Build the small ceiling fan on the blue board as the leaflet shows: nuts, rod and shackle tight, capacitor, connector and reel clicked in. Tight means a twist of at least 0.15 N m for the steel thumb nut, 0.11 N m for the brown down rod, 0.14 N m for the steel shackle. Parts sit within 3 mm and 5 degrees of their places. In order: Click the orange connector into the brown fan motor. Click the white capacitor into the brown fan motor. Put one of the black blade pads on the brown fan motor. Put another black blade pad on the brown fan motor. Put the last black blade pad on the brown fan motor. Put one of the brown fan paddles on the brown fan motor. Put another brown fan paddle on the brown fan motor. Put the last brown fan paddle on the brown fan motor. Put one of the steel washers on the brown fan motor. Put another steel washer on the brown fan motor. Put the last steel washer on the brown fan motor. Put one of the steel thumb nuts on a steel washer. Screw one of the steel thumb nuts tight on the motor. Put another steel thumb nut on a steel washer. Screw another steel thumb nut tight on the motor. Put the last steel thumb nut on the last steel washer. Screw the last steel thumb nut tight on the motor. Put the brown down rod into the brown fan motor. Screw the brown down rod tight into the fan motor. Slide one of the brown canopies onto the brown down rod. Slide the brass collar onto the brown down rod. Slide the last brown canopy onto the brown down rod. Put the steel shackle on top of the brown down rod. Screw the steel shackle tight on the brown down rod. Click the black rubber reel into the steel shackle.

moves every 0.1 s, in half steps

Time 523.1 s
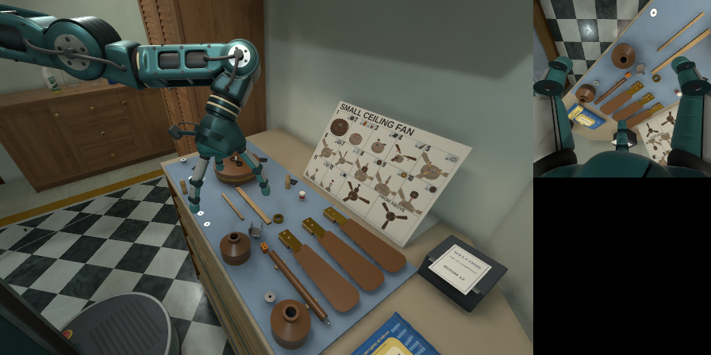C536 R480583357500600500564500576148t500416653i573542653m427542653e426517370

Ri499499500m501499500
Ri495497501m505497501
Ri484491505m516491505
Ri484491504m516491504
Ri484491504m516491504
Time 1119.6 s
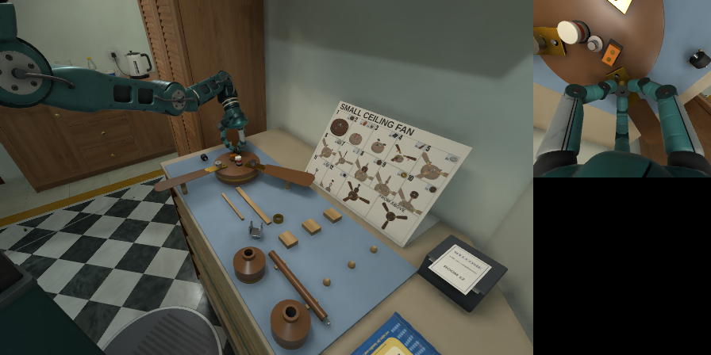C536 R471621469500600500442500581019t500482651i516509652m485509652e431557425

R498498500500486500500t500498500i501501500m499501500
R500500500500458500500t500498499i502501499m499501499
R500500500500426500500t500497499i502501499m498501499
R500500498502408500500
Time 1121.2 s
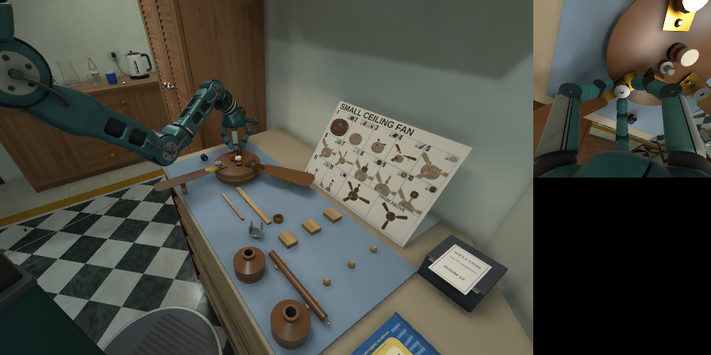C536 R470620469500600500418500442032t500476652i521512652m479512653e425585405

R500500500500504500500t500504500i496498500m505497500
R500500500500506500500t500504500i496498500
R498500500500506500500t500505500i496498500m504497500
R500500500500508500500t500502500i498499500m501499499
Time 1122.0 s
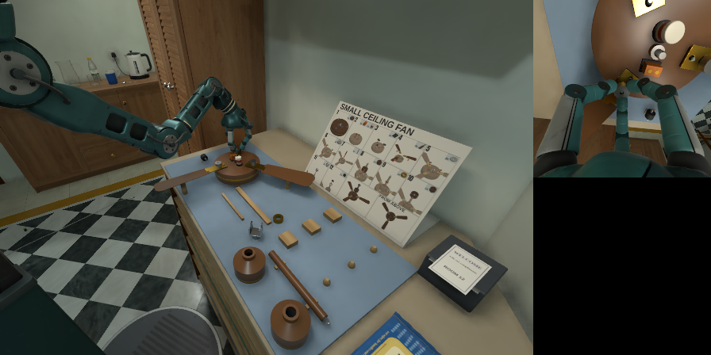C536 R470621469499600500401499486018t500482651i515508651m485509652e425582409

R498500502500600500500t500516491i480488487m523487485
R500500502498602500500t500519490i477487485m526485483
R500500502498600500500t500520489i475485482m528484480
R500498502498592498500
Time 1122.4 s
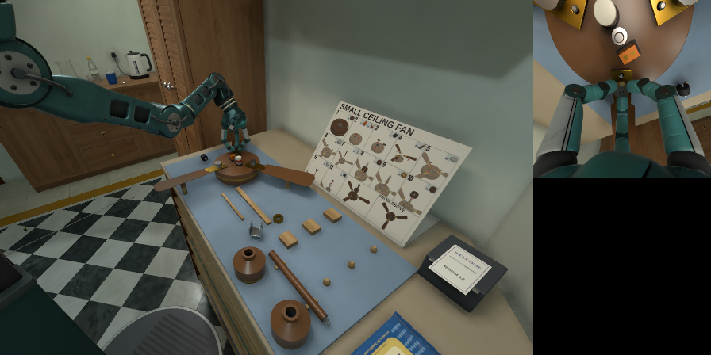C536 R470621470499600501416499554017t500482651i514508651m486508651e427571418

R502498500498586498500t500521488
R502498498500566500500i476486483m525485482
R501498496500536502500
hold
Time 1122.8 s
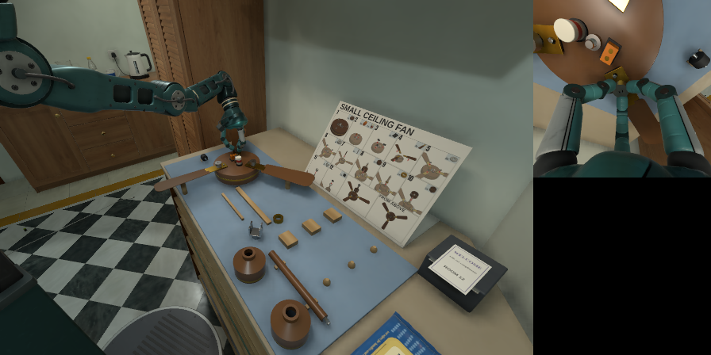C536 R470621470500600500442500581017t500481652i514508650m487508651e431557425

hold
hold
R501498496500502500500t500513494i486492492m514491491
Rt500501499i499499499m502499499
Rt500499500i501500500m499500500
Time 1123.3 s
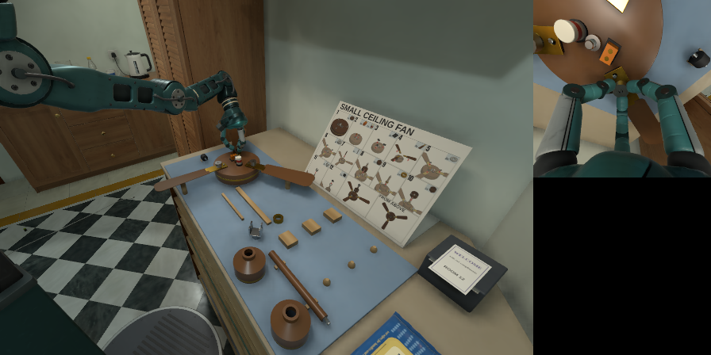C536 R470621470500600500442500582018t500480652i514508651m486508651e431556425

Rt500499500i501501500m499500500
Rt500498500i501501500m500500499
Rt500497500i501501500m499500499
Ri502501499
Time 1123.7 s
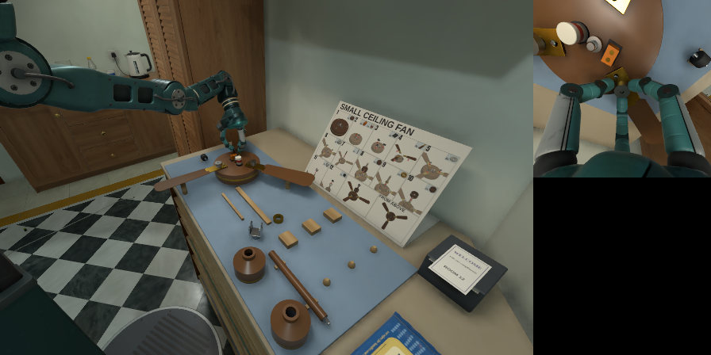C536 R470621469500600500443500582024t500478652i517510651m483510652e432556425

R498500500t500499500m499500499
R498500500
Rt500501500
hold
hold
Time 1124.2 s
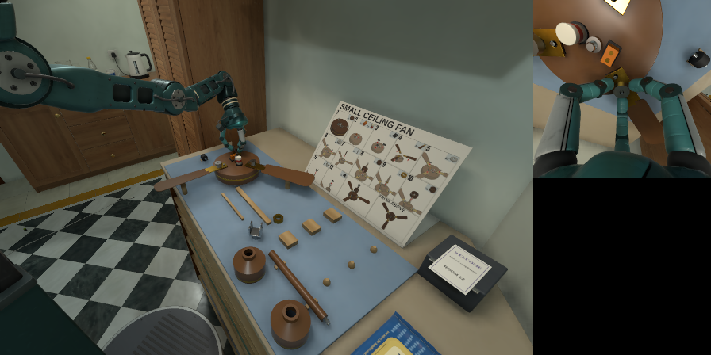C536 R470621469500600500443500582026t500477652i518510650m482510651e431556425

R500494500500494500500t500495500i505503501m494504501
R500488500500488500500t500494501i506504502m493504502
R500476500502482498500t500494501i506503502
R500468502504476497500i504502501m496502500
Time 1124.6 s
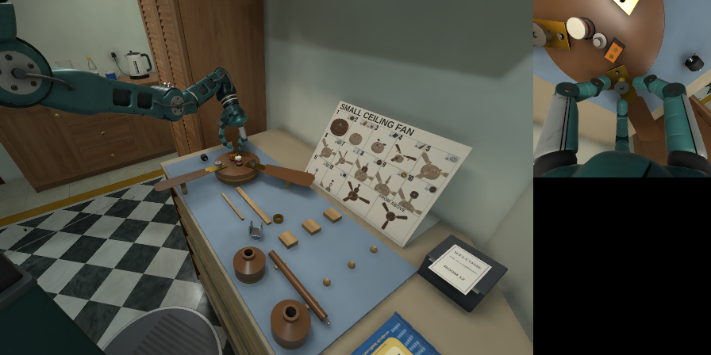C536 R470617470501600501435500576039t500471653i524514652m476514652e430560423

R500460502505470493500m498501500
R500458500507470491500
R498462498510476488500
R499468496510482488500
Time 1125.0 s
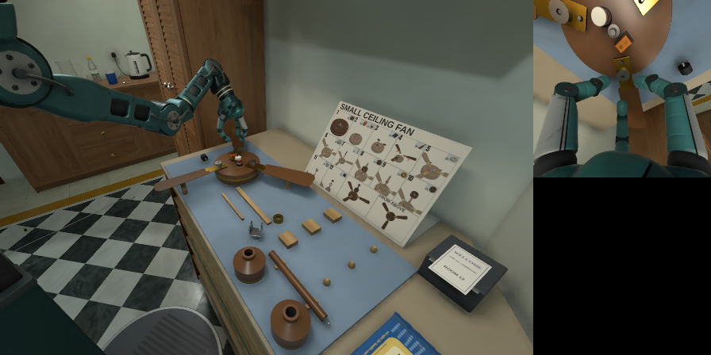C536 R470609470507599508421501562042t500470653i525515652m475515652e427569419

R499478496509488491500
R499486496505494493500
R498494498
hold
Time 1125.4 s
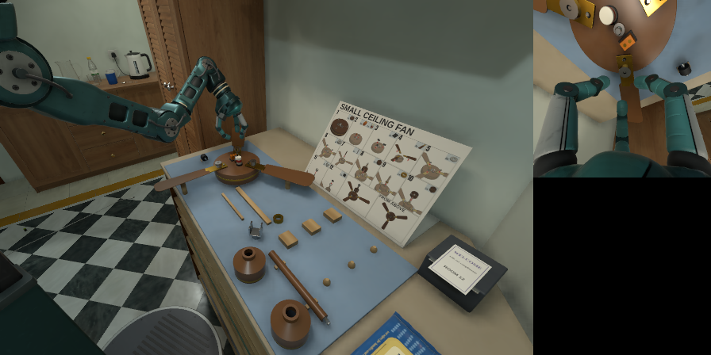C536 R470606469511599511419502558042t500470653i525515652m475515652e425574417

R500500500500500500500
hold
hold
B499500500
B490500493
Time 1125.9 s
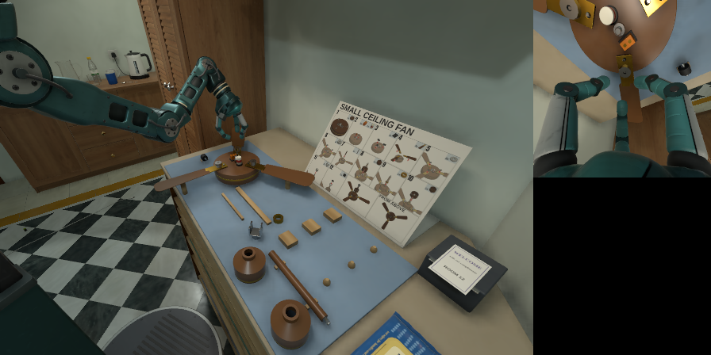C536 R470606469511599511419502558042t500470653i525515652m475515652e425574417

B475500482
B461501471
R498490488 B456501467
B458501469
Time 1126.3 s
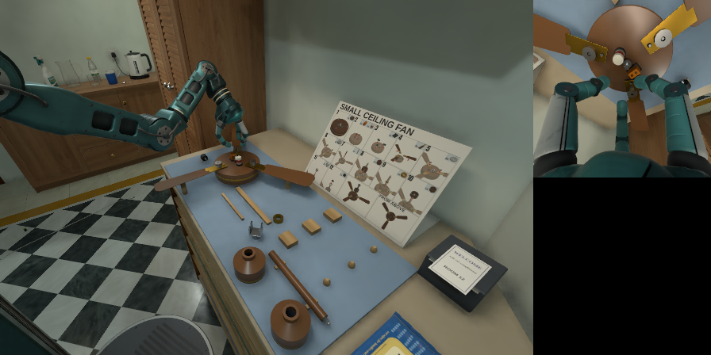C536 R473606451511599510423502564042t500470653i525515652m475515652e424573402

B469501477
R501506510 B485500488
R502508514 B498500491
B502500479
